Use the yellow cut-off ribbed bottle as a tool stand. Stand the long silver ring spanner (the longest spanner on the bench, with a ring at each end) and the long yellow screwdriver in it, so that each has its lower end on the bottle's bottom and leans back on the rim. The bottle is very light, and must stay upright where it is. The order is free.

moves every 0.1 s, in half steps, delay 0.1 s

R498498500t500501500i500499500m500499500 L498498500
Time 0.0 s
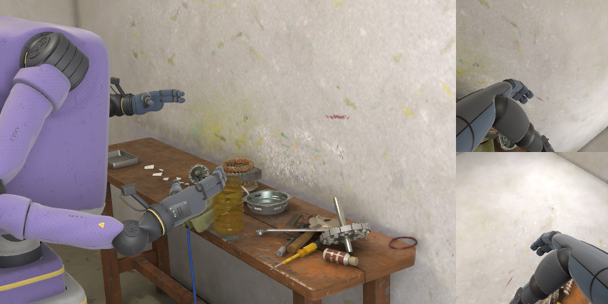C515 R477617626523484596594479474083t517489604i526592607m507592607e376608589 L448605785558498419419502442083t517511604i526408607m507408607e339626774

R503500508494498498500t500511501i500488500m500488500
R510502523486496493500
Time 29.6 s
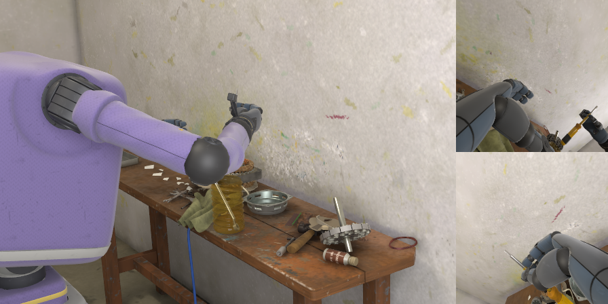C515 R498605730452496587587511548000t517529606i526544606m507544606e482601608 L447628785558499419419502442083t517511604i526408607m507408607e337649777

R457530519492484471500
R463532519492486475500
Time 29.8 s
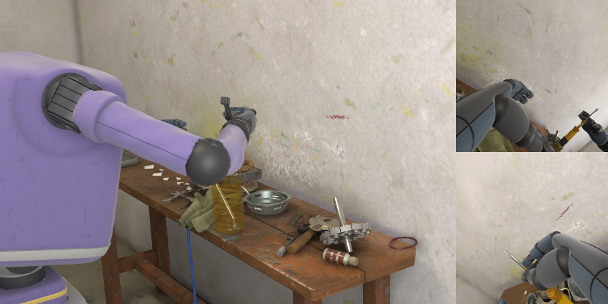C515 R492609732445506584584502555000t517529606i526544606m507544606e482603611 L447628785558498419419502442083t517511604i526408607m507408607e337649777

R475540514491488481500t504536481i500477484m500486492
R483544509493490487500
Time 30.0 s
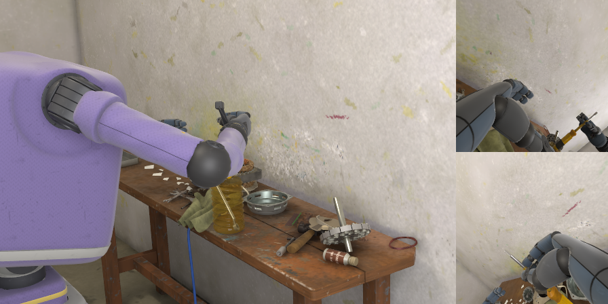C515 R490612734443511582582498557000t517529606i526544606m507544606e482604612 L447628785558498419419502442083t517511604i526408607m507408607e337649777

R492550503495494492500
R496552502494496494500
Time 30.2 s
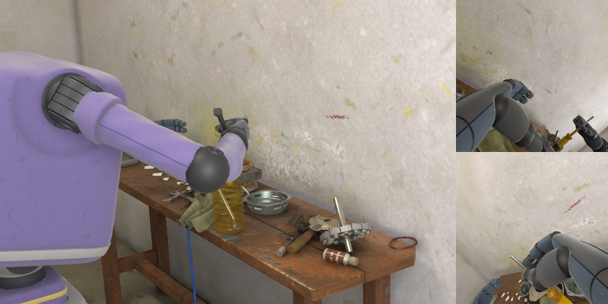C515 R488618735441515579580497560000t517529606i526544606m507544606e482607613 L447628785558498419419502442083t517511604i526408607m507408607e337649777

R498554500494496494500
R498552502494494496500
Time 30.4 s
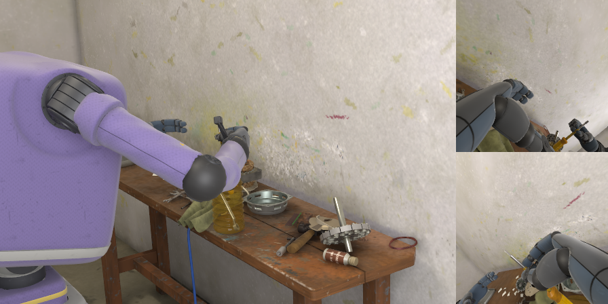C515 R488626735440519578578496562000t517529606i526544606m507544606e479614615 L447628785558498419419502442083t517511604i526408607m507408607e337649777

R498552502494494496500e487534515
R498550502494496494500e487528515
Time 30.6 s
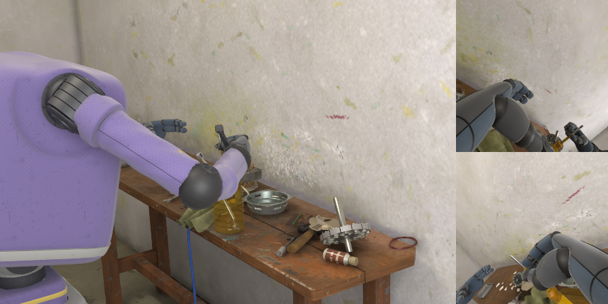C515 R488630735438521576577496564000t517529606i526544606m507544606e477616615 L447628785558498419419502442083t517511604i526408607m507408607e337649777

R498546502496496496500e485528515
R498542500496496496500
